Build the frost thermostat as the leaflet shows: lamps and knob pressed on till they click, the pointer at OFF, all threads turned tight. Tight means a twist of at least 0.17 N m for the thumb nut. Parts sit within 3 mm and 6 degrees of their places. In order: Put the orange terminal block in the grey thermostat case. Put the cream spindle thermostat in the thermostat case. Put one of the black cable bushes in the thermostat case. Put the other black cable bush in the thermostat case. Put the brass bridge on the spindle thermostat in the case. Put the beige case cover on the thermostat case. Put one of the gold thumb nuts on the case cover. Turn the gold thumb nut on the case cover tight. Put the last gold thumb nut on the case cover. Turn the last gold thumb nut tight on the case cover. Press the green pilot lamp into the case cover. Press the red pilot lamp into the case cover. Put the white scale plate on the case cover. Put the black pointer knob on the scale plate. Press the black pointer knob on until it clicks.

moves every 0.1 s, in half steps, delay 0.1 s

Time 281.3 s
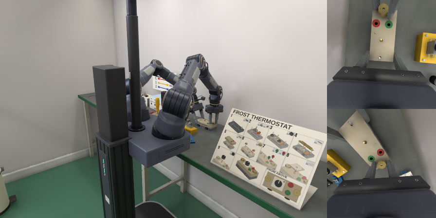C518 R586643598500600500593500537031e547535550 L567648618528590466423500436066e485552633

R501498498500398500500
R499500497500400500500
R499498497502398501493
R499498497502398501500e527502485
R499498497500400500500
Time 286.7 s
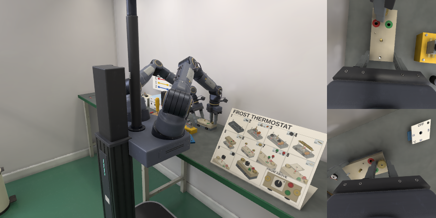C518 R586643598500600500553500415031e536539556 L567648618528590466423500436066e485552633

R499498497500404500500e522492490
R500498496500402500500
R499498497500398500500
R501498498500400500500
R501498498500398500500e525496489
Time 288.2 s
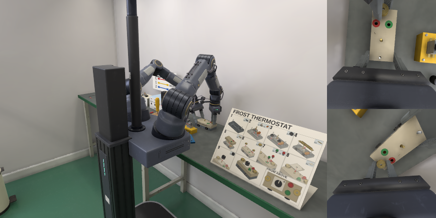C518 R586643598500600500481500598024e557535544 L567648618528590466423500436066e485552633

R499498497500516500500e493504508
R498498499500546500500
R498498499500556500500
R498498499502546501493
R498498499502526501504
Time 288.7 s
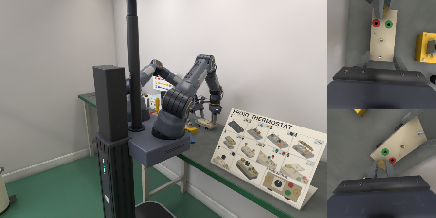C518 R587643598500600500502500600024e555534545 L567648618528590466423500436066e485552633

hold
hold
hold
hold
R498498499500524500500
R498498499500552500500
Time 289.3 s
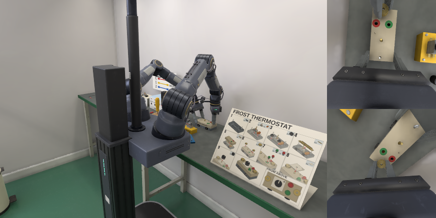C518 R586643597500600500511500599024e554534546 L567648618528590466423500436066e485552633

R498498499500576500500e475504516
R498498499501594498500
R498498499501600498500
R499498497500602500500
R499498497502606501500e473512519
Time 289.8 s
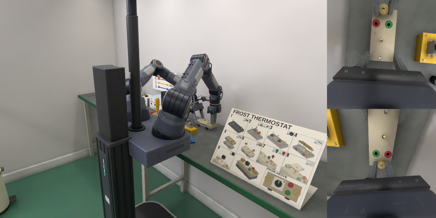C518 R586643598500600500578500563025e547535550 L567648618528590466423500436066e485552633

R499498497500606500504
R499500497500604500500
R499500497500600500504
R499500497500582500504
R498498499500564500500
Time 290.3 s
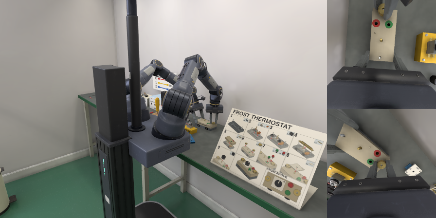C518 R586643598500600500596500474025e540537554 L567648618528590466423500436066e485552633

R498498496500534500500
hold
hold
R499498497500500500504
hold
hold
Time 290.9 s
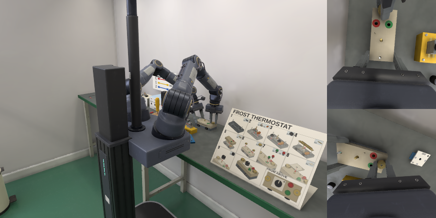C518 R586643598501600500588499453023e539538554 L567648618528590466423500436066e485552633

R497500498502518501500e494508506
R497500498502540501500
R497500498500560500500
R498498499499574502500
R498498499499568502500
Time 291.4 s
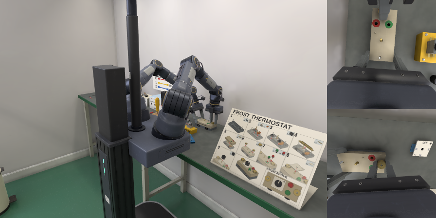C518 R586643598500600500563500422024e536540556 L567648618528590466423500437066e485552633

R498498499500552500504
R497498501503530499500
R497498501
hold
hold
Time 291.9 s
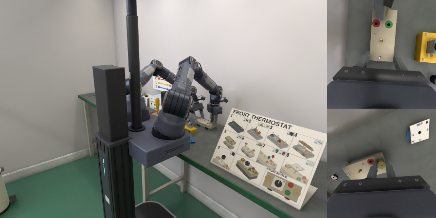C518 R586643597501600500542500409024e535540557 L567648618528590466423500437066e485552633

hold
hold
R497498501500502500510 L499498497500498500518
R497498501500502500509
hold
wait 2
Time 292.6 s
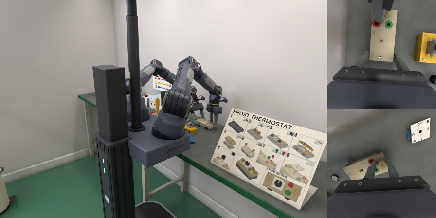C518 R586643598501600500542500409033e535540557 L567648618528590466423500436084e485552633

hold
R499490497 L501490498
R499472497 L501472498
R506452490503500499500e492474491 L496448495500496500500
R518434480507500495500 L490430494498488503500
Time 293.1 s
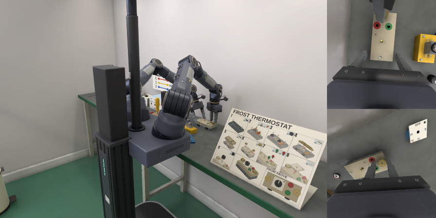C518 R587638597501600500542500409033e534537556 L567643618529590467424500435084e484548633

R530424469510500490503 L475422491492472509497
R544422456515500486500 L458424485487450515500
R549426450516500484504 L445434483483438518500
R552424449517500482500 L442434481480434519500
R549426450517500482500 L441436482477434519494
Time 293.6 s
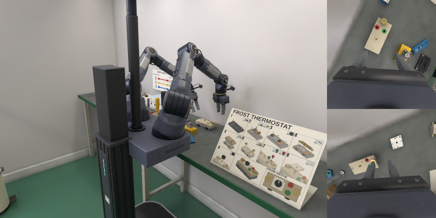C518 R598617586514598514542507410037e533518544 L555623615532590469463482409081e472526626

R547430453516500484500e504448449 L441436482477434519500
R538444462513500489500e505462459 L441438482477432519500
R525460473509500492500 L444436482477432519500
R513478485 L444438482478436518495
R506490494501500498500 L441436482477434517500
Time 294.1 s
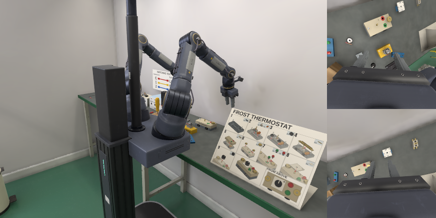C518 R607604578523594525543513411037e534507533 L539606610535589472528462412070e457506613

L438442479477434517497
L434450474475434516500
L427462470475434516497
L420476466475434516500
L414494465473434515496
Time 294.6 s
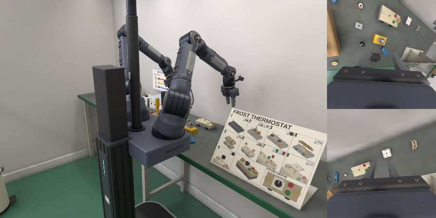C518 R607604578523594524543513411037e534507533 L520594603539589475578454458064e440494592

L416514473473436515500
L418534486473434515497
L423550497473434515500
L425562506471436514497
L425566510472436512500
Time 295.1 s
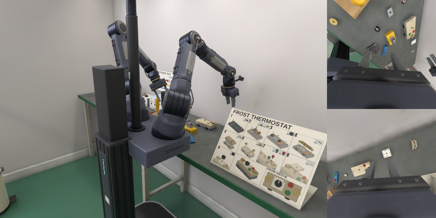C518 R607604578523594524543513411037e534508533 L498604601542588477590463525054e434492584

L425568510472436512496
L425566510472436512500
L423568509470434513497
L423570509470436513500
L433570508475444511500
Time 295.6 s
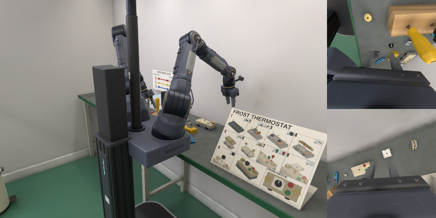C518 R607604578523594525543513411037e534508533 L478623604546587480558487580047e435498598

L445572508479454509500e478556579
L463564504485468505500
L484546500494486503500
L497526498
L499510497502500501500
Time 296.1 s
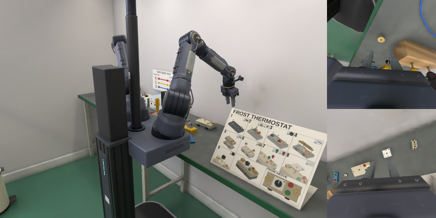C518 R607604578523594524543512411037e534507533 L470638606547586481537500593047e430510614

hold
hold
hold
L500514496500500500500
L499532495
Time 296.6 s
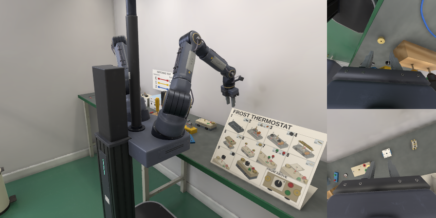C518 R607604578523594524543513411037e534507533 L470640605547587482536500593047e429512615

L499546495
L499552495500500500500
L499542495
L499526497
L499512497
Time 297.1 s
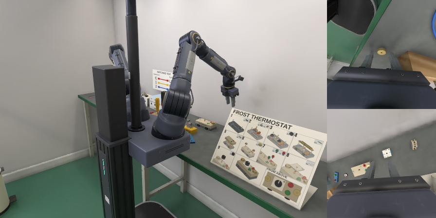C518 R607604578523594524543512411037e534507533 L469652605547586482536500593047e421526624

hold
hold
L501498498500500500495
hold
hold
L499498497500500500495
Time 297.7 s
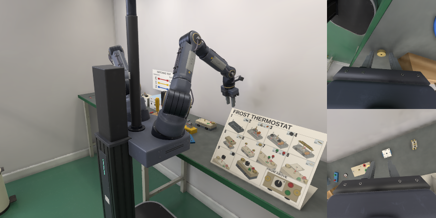C518 R607604578523594524543512411037e534507533 L469652605547586482536500593042e421526624

L499498497500500500495
L499500497500500500495
L499500497500500500495
L499498497500500500495
L499498497500500500495
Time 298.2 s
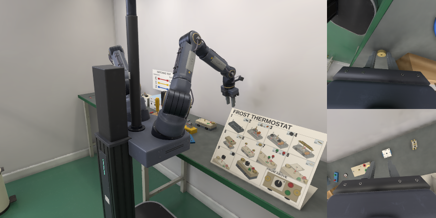C518 R607604578523594524543512411037e534507533 L469652605547586481536500593029e422526624

L499498497500500500495
L501498498502500501495
L501498498502500501495
hold
hold
L499500497500500500495
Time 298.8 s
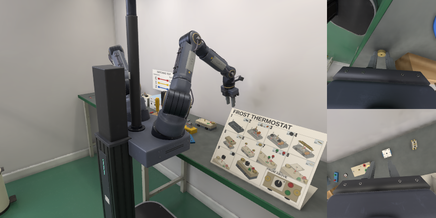C518 R607604578523594524543512411037e534507533 L469652605546587482536500593022e421526624

hold
L499498497500500500504
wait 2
L501482498
L501460498
L504436498
L510422499
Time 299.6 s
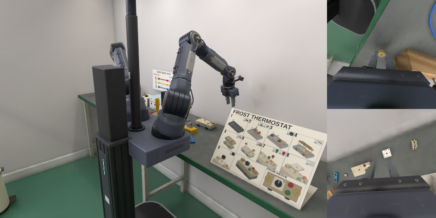C518 R607604578523594524543512411037e534507533 L470644605546587482536500593022e427516619

L527414501
L545412505
L559414506
L563418506
L565416507
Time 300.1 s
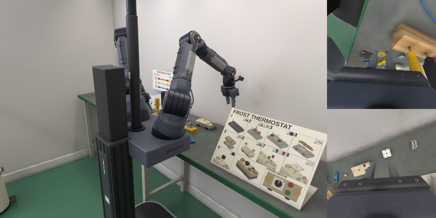C518 R607604578523594524543512411037e534508533 L482621607546587481537500593022e437496596

L565418507499498497500
L572424511
L579434515
L587444517
L593456519
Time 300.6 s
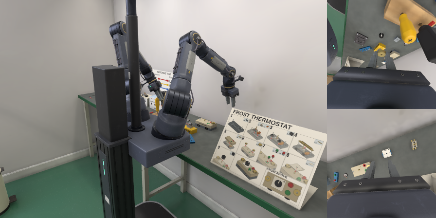C518 R607604578523594524543512411037e534508533 L503602611546587482536500593022e436492587

L598474522
L600490523501498498500
L597510519
L595528515501498498500e571530561
L592546513
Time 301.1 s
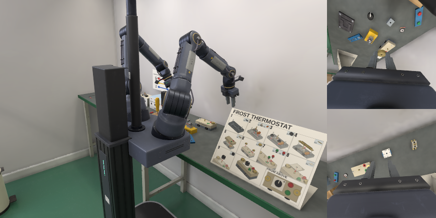C518 R607604578523594525543513411037e534507533 L530602616546587482536500593022e452497600

L583558513
L580564509
L578566508500498500500
L578568508
L577570510
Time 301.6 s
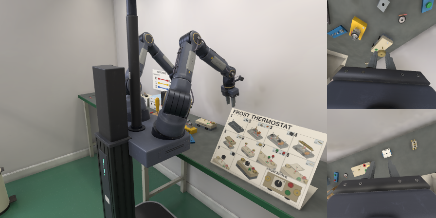C518 R607604578523594525543513411037e534507533 L553619619546587482535501594022e475511613

L564570509503498499500
L547570506
L524558502
L506538501
L499518502
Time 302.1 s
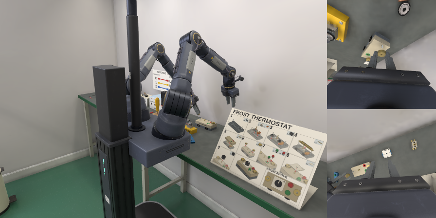C518 R607604578523594525543513411037e534507533 L564635621547587483534500594022e488524618

hold
hold
hold
L509500492
L520502489
L518510489
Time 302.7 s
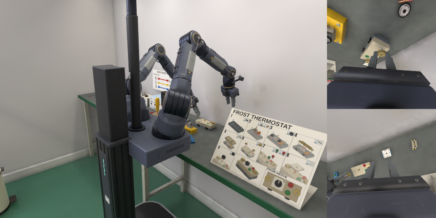C518 R607604578523594524543513411037e534507533 L566636620547587483534500594022e490525617

L507516495
L501514498
L498508499
L498504499
L498506499
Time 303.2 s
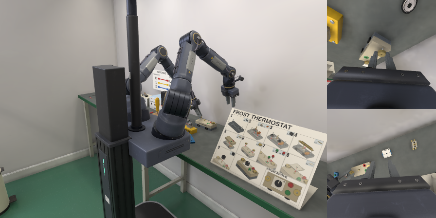C518 R607604578523594525543513411037e534507533 L568639619547587483534500594022e492527618

L498510499
L498512499499500502500
hold
hold
L498504499
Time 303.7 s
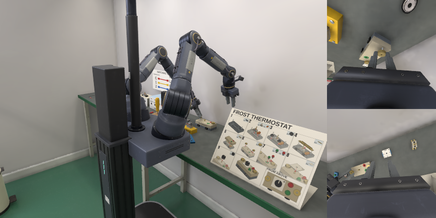C518 R607604578523594525543513411037e534507533 L568639620547587483534500594022e492528618

L498498499
R499498497
hold
L499500497
L499504497
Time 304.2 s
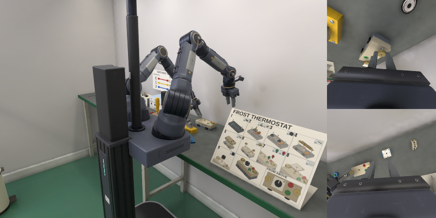C518 R607604578523594525543513411037e534507533 L568640620546587483534500594022e492527618

L499508497
L498510496
hold
L499500497
hold
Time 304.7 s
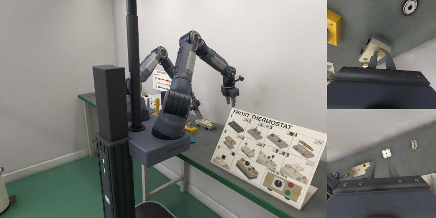C518 R607604578523594524543513411037e534507533 L568641620546587483534501594022e492529619

hold
L499498497500500500511
hold
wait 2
R495502501500492500505 L498490499
R490510506498482499500 L498476499
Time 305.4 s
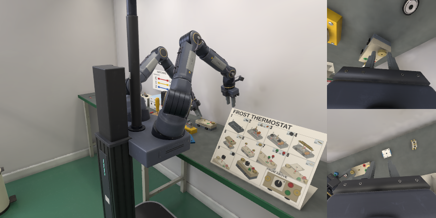C518 R607604578523594525544512411037e534507533 L568641619546587482534501594033e492528618

R481522512496466500512 L496470500500496507500
R473534519493448500500 L487476502499486518500
R470540524493434500508 L481486501499476527500e538470441
R466544527495430501500 L477492503500472532500e548476433
R463544529499428502508 L475494504502470536503e552484429
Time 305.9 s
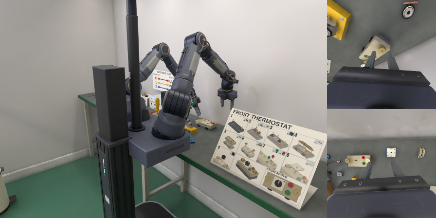C518 R601613583511596527579509439057e544510532 L565636620535593487522506597033e499520606

R463544529502426501500 L474494501505468535500
R463542529505426499508 L476496502506468533500
R463544529508426498500e546536503 L475494504508468534500
R464544530511428497508 L493498500507474527500
R462544531513426498500 L525506493506484517500
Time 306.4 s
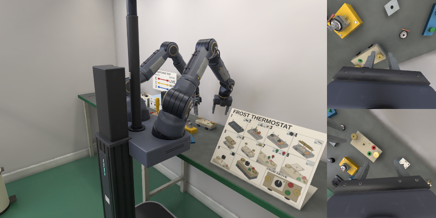C518 R591625592490594531600509504079e557518531 L558635621506600498490503599036e512521588

R467540525515432497505 L540512491502492508500
R473540519518436497500 L536510493
R479534513515448497500 L521504496
R487524506511466497500
R493514500507480500500
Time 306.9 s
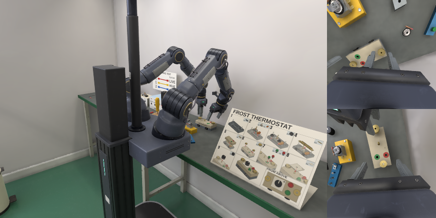C518 R584636598474590533581502559086e568529531 L566637620500600500485500599036e518527585

R498504499503492499500
hold
hold
hold
hold
R498512499 L498512499501500498497
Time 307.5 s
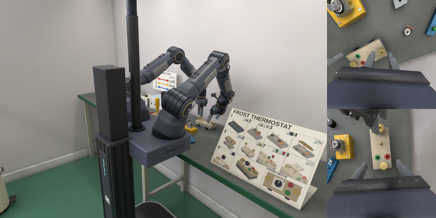C518 R584638598472590534577500564086e569530530 L566637620500600500485500599036e517527585

R501526498500498500500 L498524499501500498495
R501534498 L498526499
R498534499 L500522500
R498530499e505524512 L498512499
R498524499501500498493e503520511 L497502498500504500493
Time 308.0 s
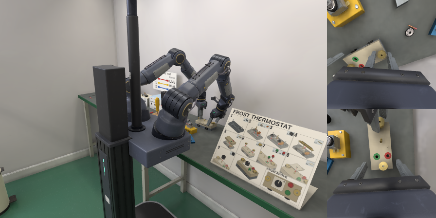C518 R584645598472590533576500565086e572536532 L566643620500600500485500599031e519530586

R498514499e503514506 L498498499502524501500
Re503508502 L498498499502550501493
L498498499500578500500
R498498499500500500493 L498498499500596500493
L498498499500606500504
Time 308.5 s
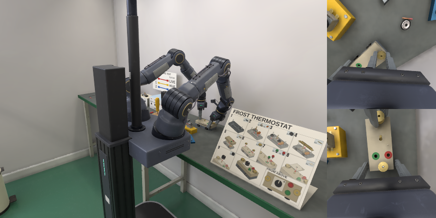C518 R584648598472590534576500565072e572537533 L566643620500600500530500595024e517530591

R498498499500500500493 L498498499500606500500
L498498499500606500500
R498498499500500500495 L498498499500606500500
L498498499500606500500
L498498499500606500500e481510537
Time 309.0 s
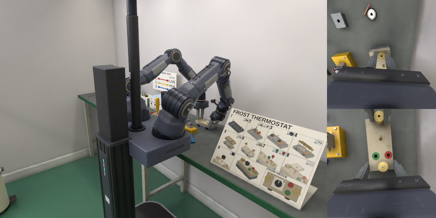C518 R584648598472590533576500565066e572537533 L566643620500600500597500525024e512530600

L499498497500606500500
L498498499500608500500
L498498496500608500500
L498498496500604500500
L497498498500606500500
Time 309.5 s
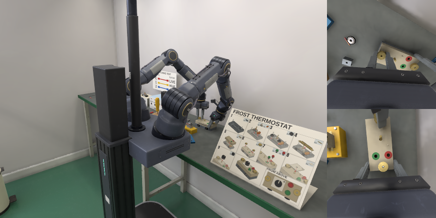C518 R584648598472590533576500565066e572537533 L566643620500600500573500432024e508533608

L498498499500608500500
L498498499500608500500
L498498499501606498500
L498498499501606498500
L498498499502608501500e488524525
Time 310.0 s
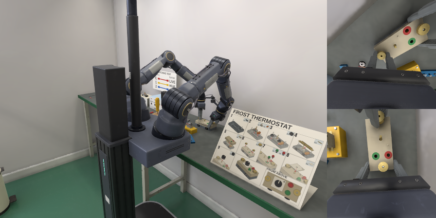C518 R584648598472590533576500565066e572537533 L566643620500600499480499402024e504537615

L499498497502606501500
L499498497501604498500
L499498497501606498500
L499498497500606500500
L499498497500608500500
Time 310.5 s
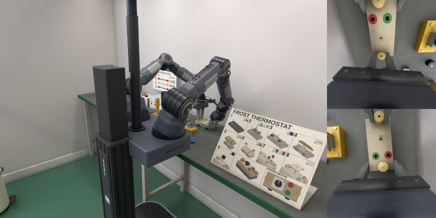C518 R584648598472590533576500565066e572537533 L566643620500600500407500464024e500541620

L499498497500608500500
L499498497500606500500
L498498499500608500500
L499498497500606500500e488524516
L499498497500606500510
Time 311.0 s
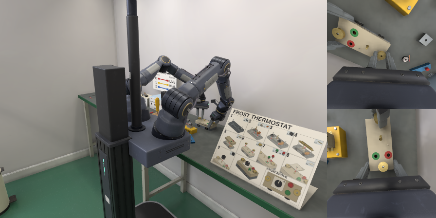C518 R584648598472590533576500565066e572537533 L566643620500600500420499560024e498546624

L499498497500586500508
L499498497501566498500
L499498497500536500500
hold
L498498499500500500500
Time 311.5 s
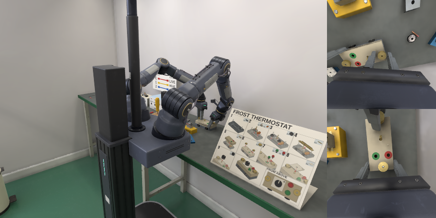C518 R584648598472590533576500565066e572537533 L567643620500600500468500595032e497549626

hold
hold
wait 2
L498500499500476500500
L498500499500450500500
L498498499500426500500
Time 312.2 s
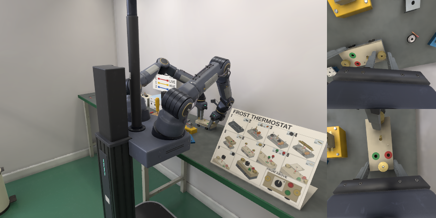C518 R584648598472590533576500565066e572538533 L566643620500600500456500590032e497548625

L499498497500406500500e507492492
L498498499500398500500
L498498499500396500500
L498496499500396500500
L498498499500396500500
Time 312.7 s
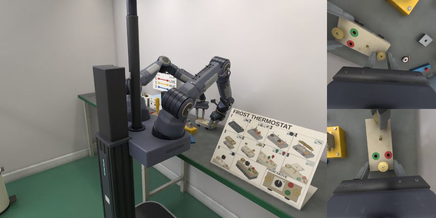C518 R584648598472590533576500564066e572537533 L566643620500600500403500523032e499543622

L499498497500396500500
L499498497500398500500
L498498499500396500500
L498498499500398500500e511490485
L498498499500398500500
